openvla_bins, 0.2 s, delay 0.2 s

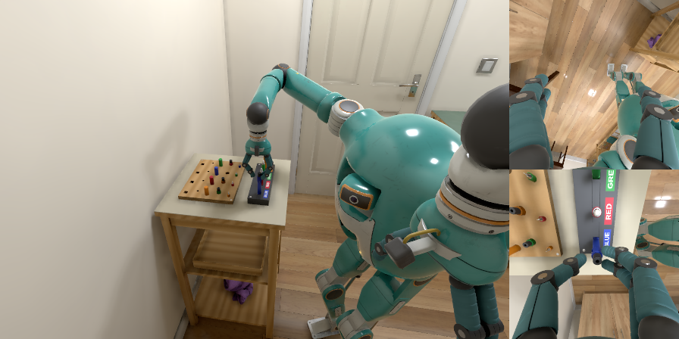R 13 16 976, 1 83 55, 99 5 -10, 21, tips 0 -20 146, 12 19 147, -12 18 147. L 206 163 333, 1 83 55, -26 -53 81, 126, tips 0 75 145, 12 -74 147, -12 -74 147. Base. Camera 1525, -1 -83 -55

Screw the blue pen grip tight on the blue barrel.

129 130 129 127 54 79 44 128 128 128 128 128 128 128 128 128 128 128 128 128 128 128 255 128 128 128 128 128 128 128 128 128 128 128 128
